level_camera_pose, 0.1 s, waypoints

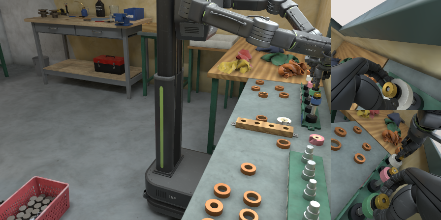R 660 420 1128, 0 100 0, 40 0 92, 31, tips 13 17 104, 20 61 106, 6 61 105, -8 34 55, -18 32 49. L 739 423 1312, 0 100 0, -72 0 -70, 31, tips 13 -18 104, 20 -61 105, 5 -61 105, -8 -34 55, -18 -32 50. Base. Camera 563, 0 43 90, 100 0 0
R665605532500600500540500592031t500500500i500500500m500500500r500500500l500500500 L685606578500600500428500430031t500500500i500500500m500500500r500500500l500500500 B500500500

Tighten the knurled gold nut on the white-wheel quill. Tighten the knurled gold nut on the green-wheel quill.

R665605532500600500541500591029t500502500i500497500l500500499 L685606578500600500427500431030i500501500m500501500r500499499l501500498
